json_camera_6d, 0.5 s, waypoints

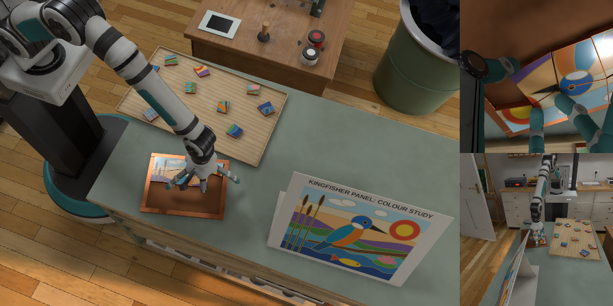R -91 74 1160, -4 43 90, -11 -90 43, 52, tips 0 -42 147, 112 -36 129, 18 25 147, -18 25 147, -112 -36 129. Base. Camera 1113, 4 -43 -90
{"arm": {"position": [-0.091, 0.074, 1.160], "rotation": [-0.993, 0.078, -0.086, -0.107, -0.898, 0.426], "gripper": 0.052, "thumb": [0.000, -0.042, 0.147], "index": [0.112, -0.036, 0.129], "middle": [0.018, 0.025, 0.147], "ring": [-0.018, 0.025, 0.147], "little": [-0.112, -0.036, 0.129]}, "base": [0.000, 0.000, 0.000]}

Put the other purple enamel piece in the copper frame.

{"arm": {"position": [-0.091, 0.059, 1.148], "rotation": [-0.996, 0.053, -0.076, -0.081, -0.900, 0.428], "gripper": 0.052, "thumb": [0.000, -0.041, 0.147], "index": [0.112, -0.036, 0.130], "middle": [0.018, 0.025, 0.147], "ring": [-0.018, 0.025, 0.148], "little": [-0.112, -0.036, 0.129]}, "base": [0.000, 0.000, 0.000]}
